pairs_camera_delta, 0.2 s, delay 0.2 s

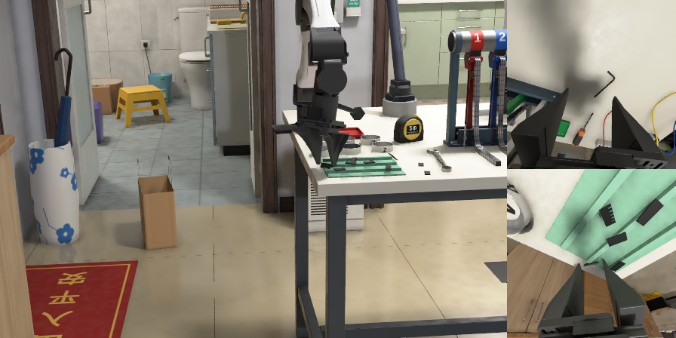R 163 -19 1564, -13 99 7, 82 14 -56, 37. L 860 -240 1853, 3 96 27, 97 -9 21, 75. Camera 457, -3 -96 -29

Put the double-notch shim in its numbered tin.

R: position x=-1 y=+1 z=+0 rotation rx=-0.1 ry=+0.1 rz=-0.2 grip=-17 | L: position x=+0 y=+0 z=+0
